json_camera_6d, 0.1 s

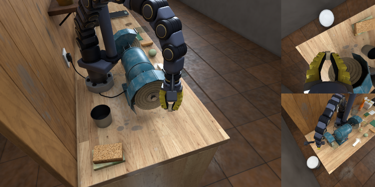R 93 34 516, 4 80 59, -96 -13 25, 11. Camera 630, -7 -71 -70
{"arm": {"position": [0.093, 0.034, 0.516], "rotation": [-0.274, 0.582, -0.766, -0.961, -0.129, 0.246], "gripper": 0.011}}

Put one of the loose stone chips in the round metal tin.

{"arm": {"position": [0.042, 0.033, 0.520], "rotation": [-0.333, 0.604, -0.724, -0.941, -0.165, 0.296], "gripper": 0.010}}
